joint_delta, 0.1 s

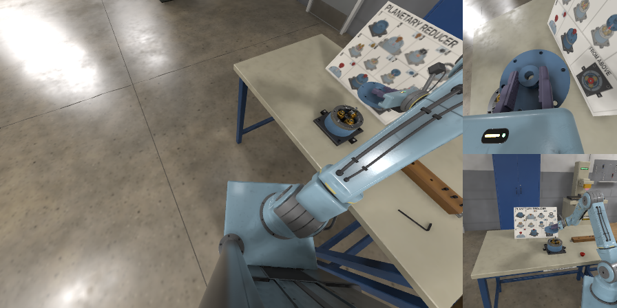R joints 46 30 -15 109 67 83 21, 492 -350 1021, 90 26 -36, 28 -96 0, 33. Torso joints 463. Camera 2 188 1428, 43 3 -90, 6 -100 0

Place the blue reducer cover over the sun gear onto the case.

R502496502506494504496468
